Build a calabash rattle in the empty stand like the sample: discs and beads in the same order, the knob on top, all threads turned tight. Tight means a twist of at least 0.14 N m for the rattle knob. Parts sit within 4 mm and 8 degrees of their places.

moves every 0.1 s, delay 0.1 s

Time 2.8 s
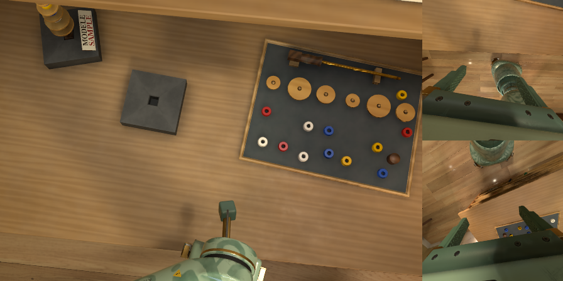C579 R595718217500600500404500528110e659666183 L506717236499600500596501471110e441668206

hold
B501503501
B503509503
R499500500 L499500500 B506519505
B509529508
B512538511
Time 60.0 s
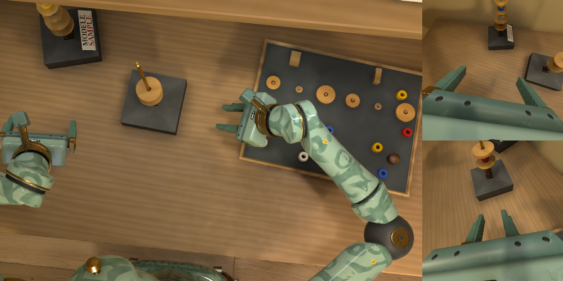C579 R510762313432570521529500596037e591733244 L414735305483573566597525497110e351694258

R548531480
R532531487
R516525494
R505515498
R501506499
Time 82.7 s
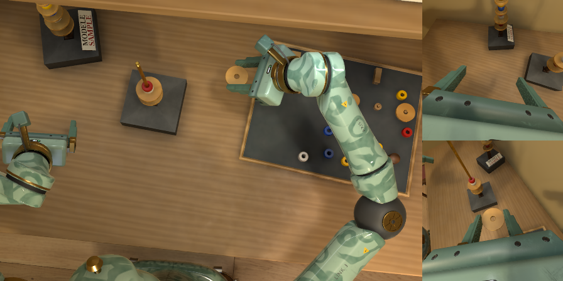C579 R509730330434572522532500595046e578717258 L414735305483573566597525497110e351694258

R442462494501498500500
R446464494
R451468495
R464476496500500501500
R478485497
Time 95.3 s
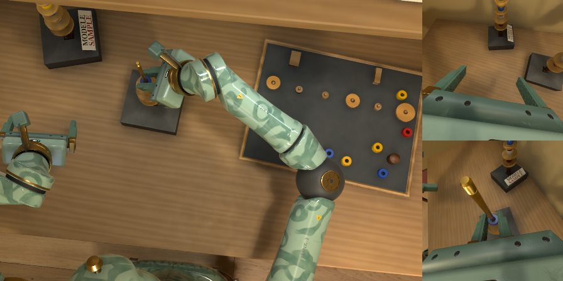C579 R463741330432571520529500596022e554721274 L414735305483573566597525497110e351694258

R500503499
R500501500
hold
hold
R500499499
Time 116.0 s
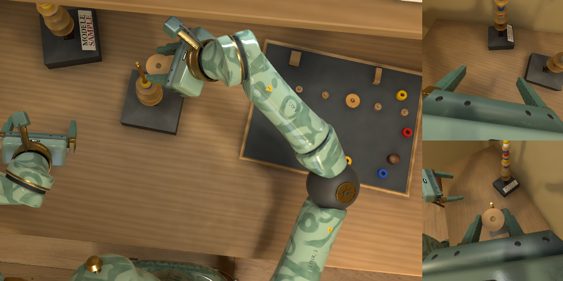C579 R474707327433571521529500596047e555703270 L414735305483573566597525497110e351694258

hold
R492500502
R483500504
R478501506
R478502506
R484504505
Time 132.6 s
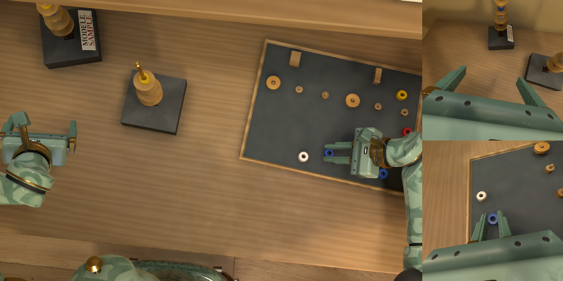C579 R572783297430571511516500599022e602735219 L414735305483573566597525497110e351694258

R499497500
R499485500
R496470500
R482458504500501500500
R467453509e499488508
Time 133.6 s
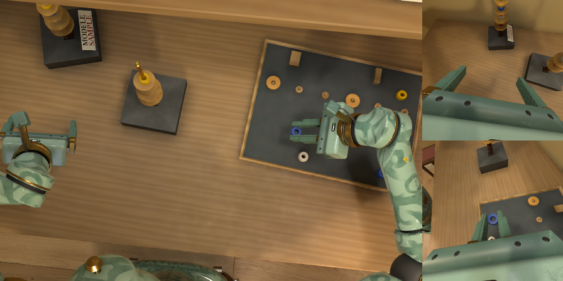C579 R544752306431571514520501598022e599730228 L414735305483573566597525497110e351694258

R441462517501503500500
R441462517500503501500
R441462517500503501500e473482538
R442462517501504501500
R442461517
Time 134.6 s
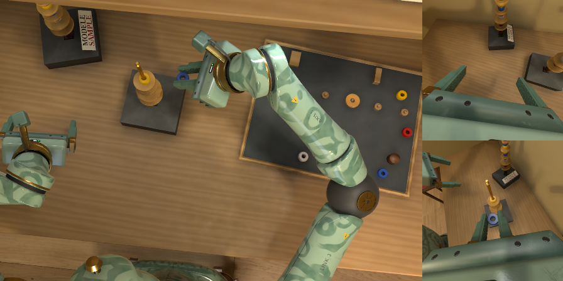C579 R482713324433572519528501596022e565710266 L414735305483573566597525497110e351694258

R478485507
R491493504
R497497501
hold
hold
hold
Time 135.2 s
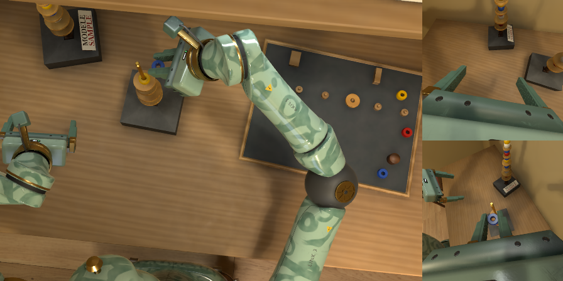C579 R473707327432571520529500596022e554704270 L414735305483573566597525497110e351694258

hold
R501500499
R502500499
hold
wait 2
R491499502
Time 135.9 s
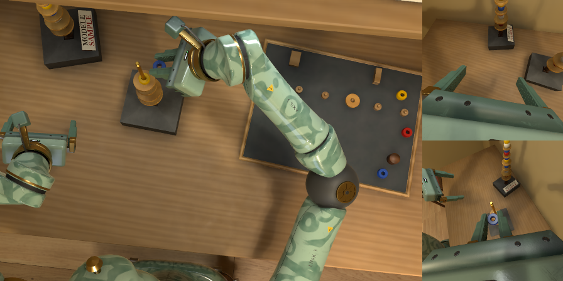C579 R474708327432571520529500596022e555704270 L414735305483573566597525497110e351694258

R482499504
R477500506
R478500506
R483500504
R489501502
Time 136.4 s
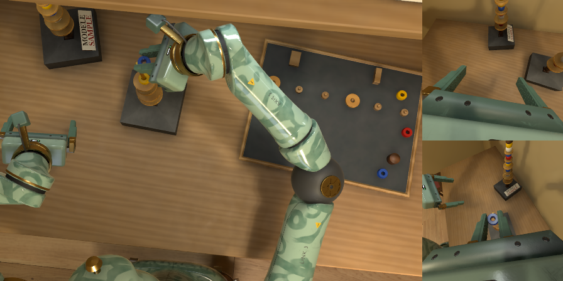C579 R466708329432571520528501596022e547703272 L414735305483573566597525497110e351694258

R495502501
R499504500
R500507499
R500510499
R500515499
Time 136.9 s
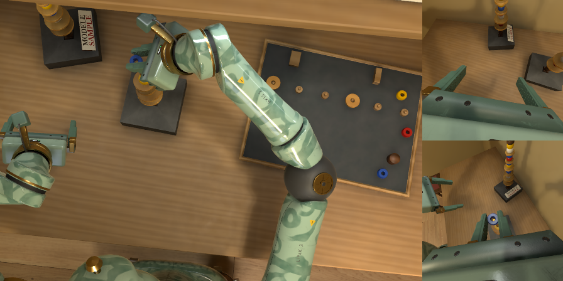C579 R463710330432571520529500596022e545704273 L414735305483573566597525497110e351694258

R500520499
R501528500
R501533500
R500531499
R500525499
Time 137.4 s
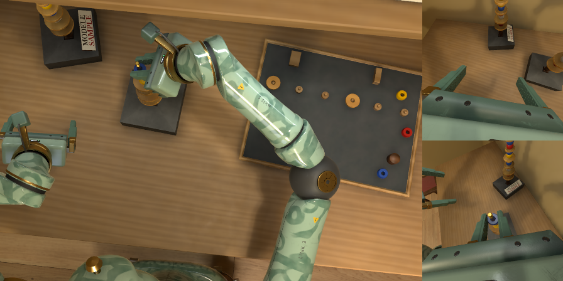C579 R463722330432571520529500596022e549712274 L414735305483573566597525497110e351694258

R500518499
R500512499
R500507499
R500504499
hold
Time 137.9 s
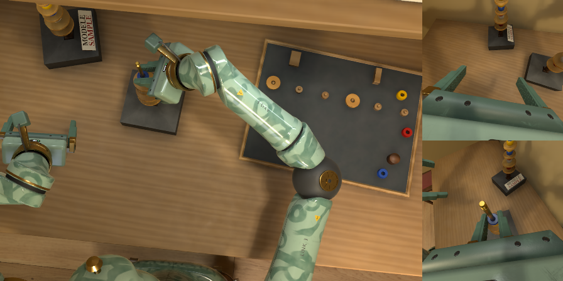C579 R463732330432571520529500596022e551718274 L414735305483573566597525497110e351694258

hold
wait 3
R499498499
hold
hold
hold
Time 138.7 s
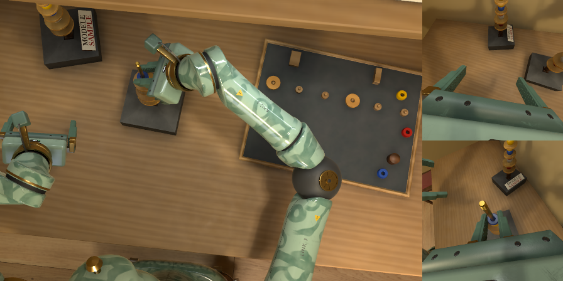C579 R462732330432571520529500596022e551718274 L414735305483573566597525497110e351694258

R500500499500500500526
hold
hold
hold
R507497498
R519493494
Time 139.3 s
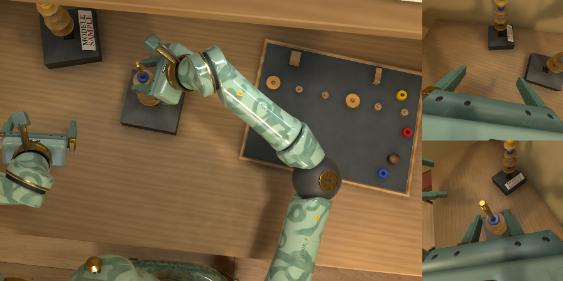C579 R462732330432571520529500596048e551718274 L414735305483573566597525497110e351694258

R535494492
R548500494
R556513501
R558526509
R558535514
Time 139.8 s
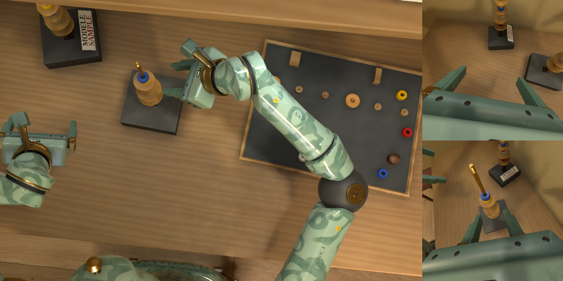C579 R482732328432571520529500596048e566720268 L414735305483573566597525497110e351694258

R558537516
R558537516
R557537515
R557537515
R557537515
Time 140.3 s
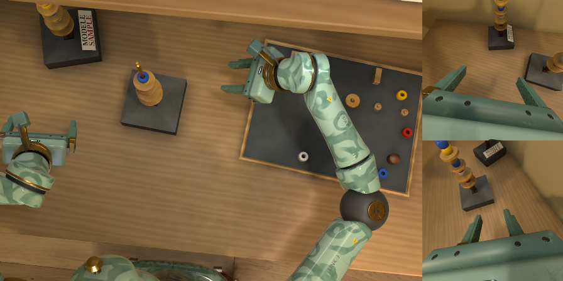C579 R513752336432570520529501596048e577729260 L414735305483573566597525497110e351694258

R553539514501501499500
R544541512
R530538508
R514529504
R504517501
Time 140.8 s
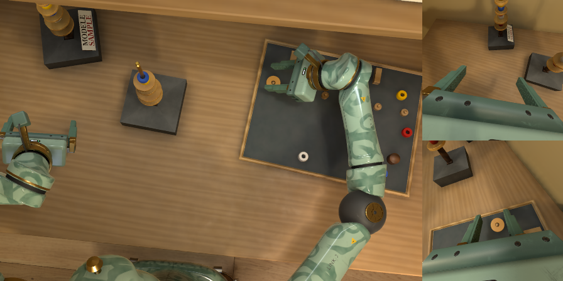C579 R537773343432570521529500596048e577736259 L414735305483573566597525497110e351694258

hold
hold
hold
hold
R499504499
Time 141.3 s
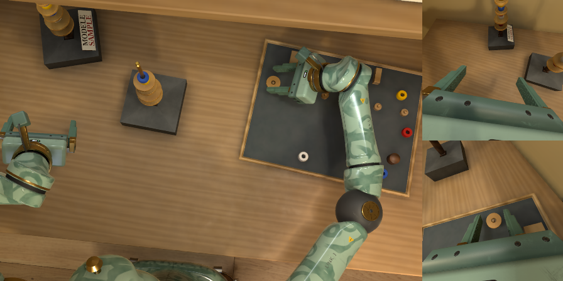C579 R539777343433571521529500596048e577738259 L414735305483573566597525497110e351694258

R498509499499500500500
R498511499
R499509499
R501505500
R501502500500500500482
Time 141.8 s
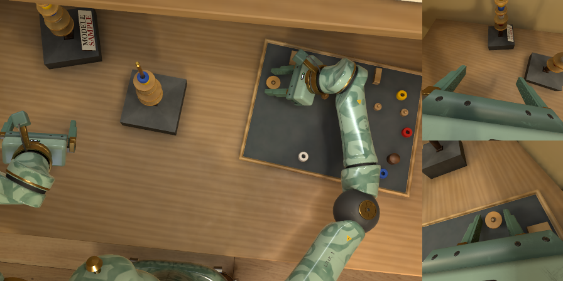C579 R538782343432571520529500596048e576740259 L414735305483573566597525497110e351694258

hold
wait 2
R499498499500500500493
R499485499500500500504
R497469499
R485453495
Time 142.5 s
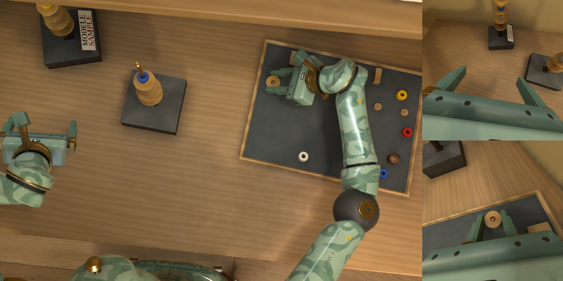C579 R538780343432571520529501596035e576739259 L414735306483573566597525497110e351694258

R469445491
R457444488
R451448487
R449450487
R449450486
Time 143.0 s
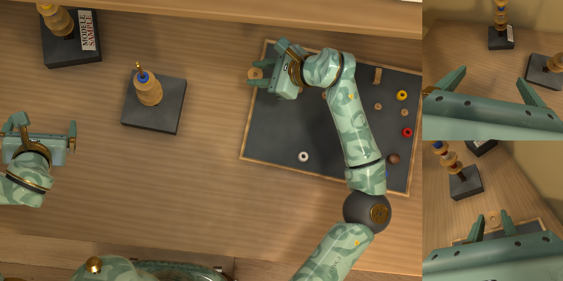C579 R521754339433571520530500596035e578729259 L414735305483573566597525497110e351694258

R448449486
R448450486
R448450486
R449450486
R452452487
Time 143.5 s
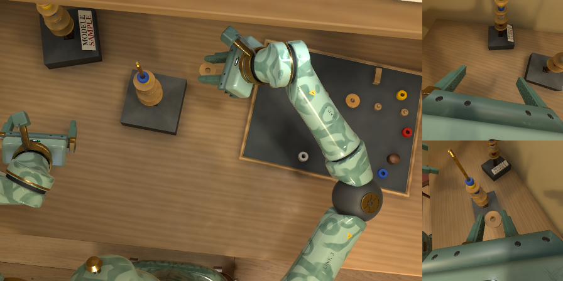C579 R494727332433571520529501596035e568716266 L414735306483573566597525497110e351694258

R457457488
R468468491
R480480494
R491491498
R497497499
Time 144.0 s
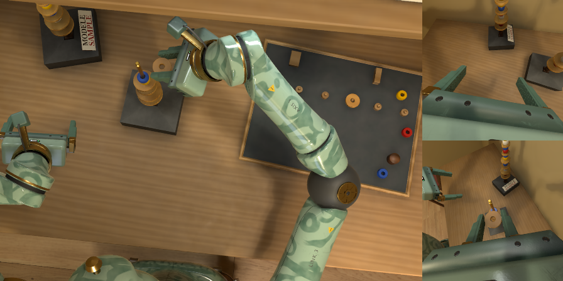C579 R474708327433571520529501596035e555704270 L414735305483573566597525497110e351694258

hold
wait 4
R501500500
hold
hold
hold
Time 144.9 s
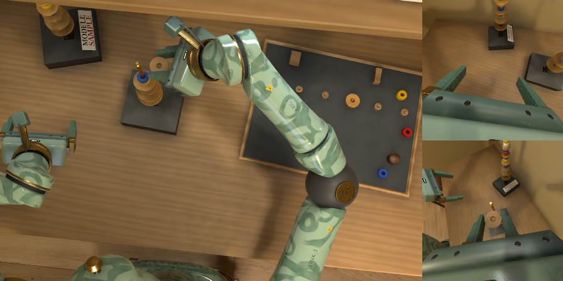C579 R474708327433571520529501596035e555704270 L414735305483573566597525497110e351694258

R491499501
R482499504
R477501505
R477502505501500500500
R483504504
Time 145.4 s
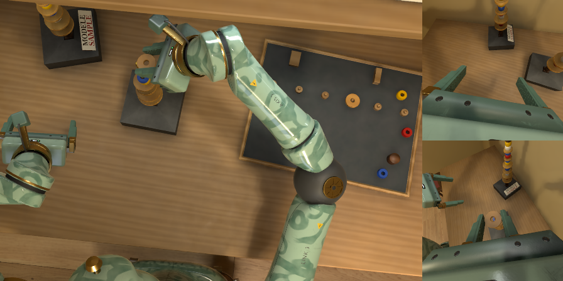C579 R467708329433571520529501596035e549703271 L414735305483573566597525497110e351694258

R489505502
R495506500
R499505500
R500506500
R500508499
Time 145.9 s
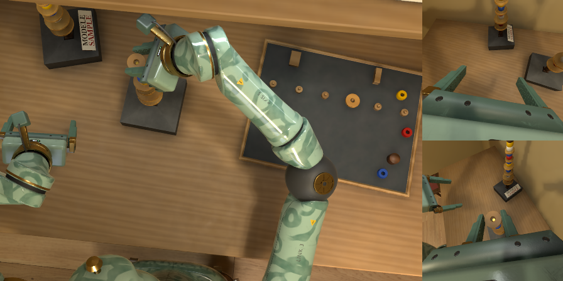C579 R462711330433571521529500596035e546704273 L414735305483573566597525497110e351694258

R500513499
R500518499
R500524500
R501528499
R501527499
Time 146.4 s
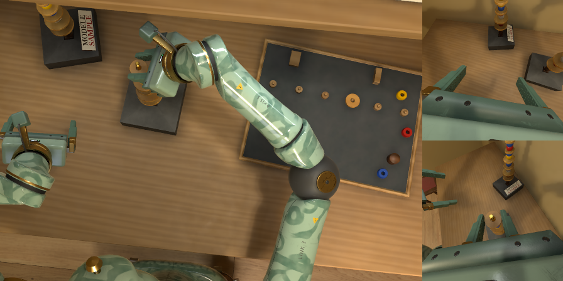C579 R462721330433571521529500596035e548710274 L414735305483573566597525497110e351694258

R500522499
R500515499
R500510499
R500506499
R500503499
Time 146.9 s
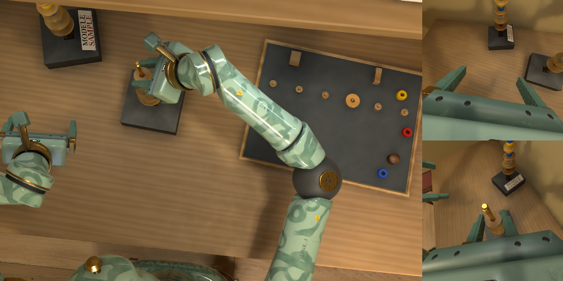C579 R462730330433571521529500596035e551716274 L414735305483573566597525497110e351694258

hold
hold
hold
R500499500500500500510
R500499500500500500509
hold
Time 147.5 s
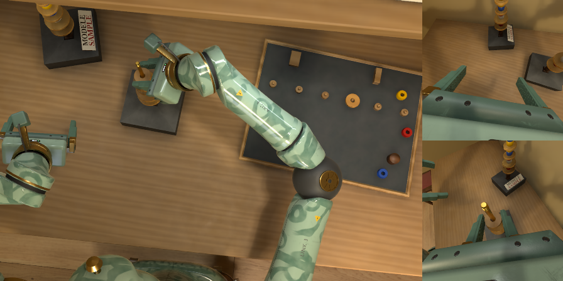C579 R463731330433571521529500596045e551717274 L414735305483573566597525497110e351694258

hold
R503498498
R515495494
R531493491500500500491
R549495489500501500500
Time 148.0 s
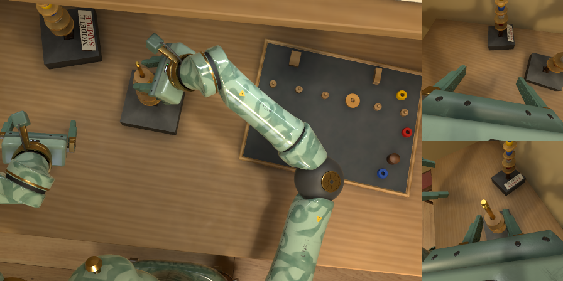C579 R465730329433571521529500596044e553717273 L414735306483573566597525497110e351694258

R561501488500502500500
R567510489499504500500
R568516491499506500500
R568519493500508500500
R568519493500509500500
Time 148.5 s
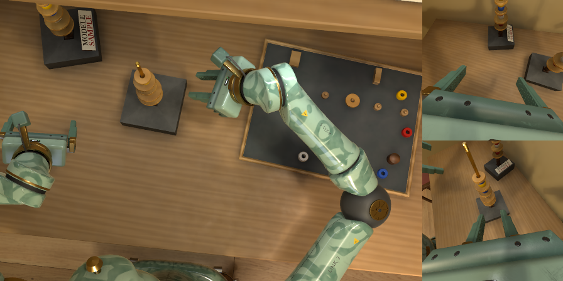C579 R496733324434571525535500594035e577721260 L414735305483573566597525497110e351694258

R568519493499510500500
R568519493499510499500
R568520493499511499500
R567519493500512500500
R567519493500512500500
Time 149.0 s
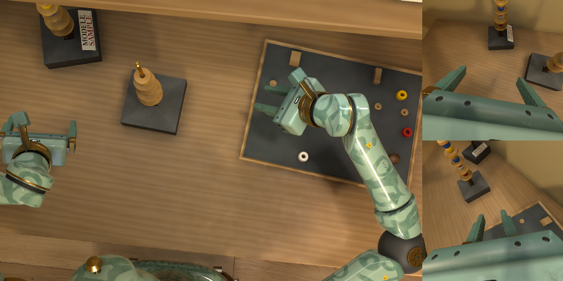C579 R532743321439571536552500586035e595727238 L414735305483573566597525497110e351694258

R567519493500511499500
R567519494500511499500
R567519494500512500500
R567518493500511500500
R567518493500510500500
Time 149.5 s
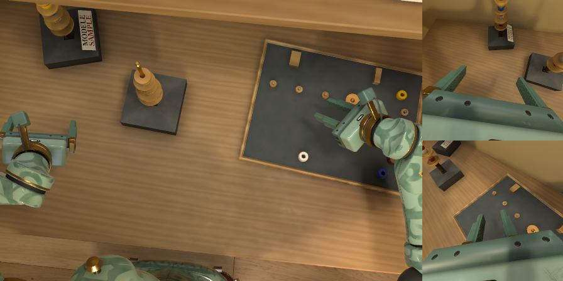C579 R567753317448570549569500573035e602729220 L414735305483573566597525497110e351694258

R567519493499509499500
R567519493499508499500
R567519493500507499500
R564521494500506500500
R556527495500504500500
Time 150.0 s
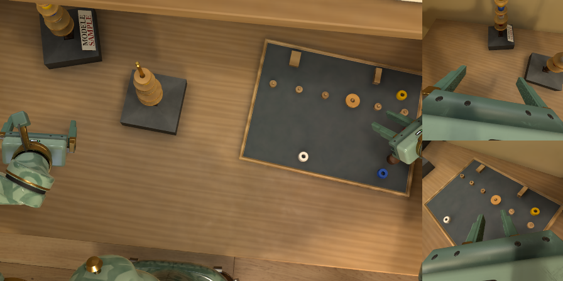C579 R603764314457571556579500561035e603730214 L414735305483573566597525497110e351694258

R543531496
R524527498
R508519500
R501509500
hold
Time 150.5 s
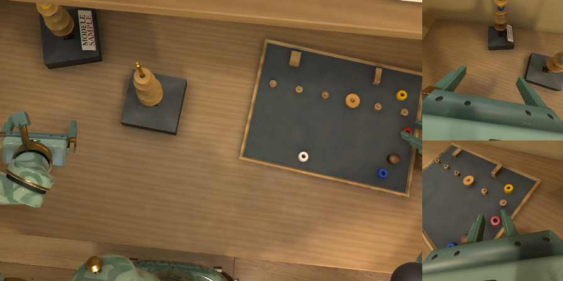C579 R622777312458571557581501559035e601735223 L414735305483573566597525497110e351694258

hold
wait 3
R499499500
hold
R499499500
hold
